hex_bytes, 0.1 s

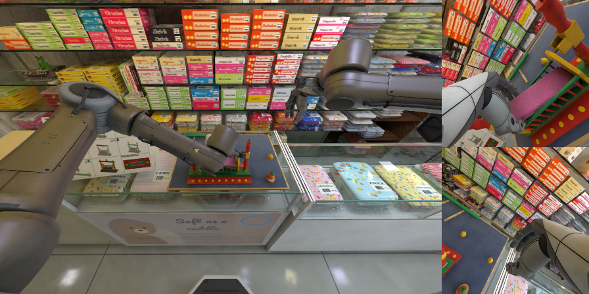R 267 296 477, 0 100 -1, 0 1 100, 33, tips 15 26 134, 26 75 136, 6 75 135, -11 44 71. L -55 471 439, -38 93 2, 0 3 -100, 49, tips 13 -18 134, 26 -84 135, 7 -84 135, -11 -47 60. Base. Head 0 43. Camera 1476, 0 68 73, 100 0 0

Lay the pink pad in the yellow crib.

800800800800800800AE7800800800800800800800800800800800800802804807800800800AB0800800800800800800800800800800800800800800800800800
